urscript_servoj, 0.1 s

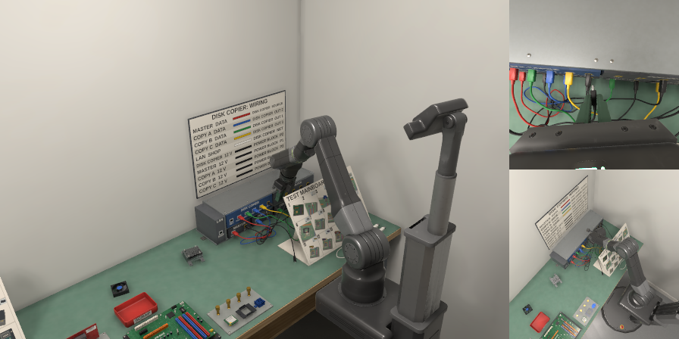R joints 13 48 73 12 40 -30, 670 -175 138, 34 6 -94, 16 -99 0, 10. Torso joints 536. Base. Camera -664 1061 1189, 69 -57 -44, -65 -76 -4
servoj([0.2244, 0.8393, 1.2802, 0.2036, 0.7030, -0.5228])
rq_move(232)
set_torso([0.536])
set_base([0.000, 0.000, 0.0000])

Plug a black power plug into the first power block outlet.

servoj([0.2695, 0.8901, 1.2427, 0.1665, 0.6693, -0.4160])
rq_move(255)
set_base([0.000, 0.000, 0.0002])
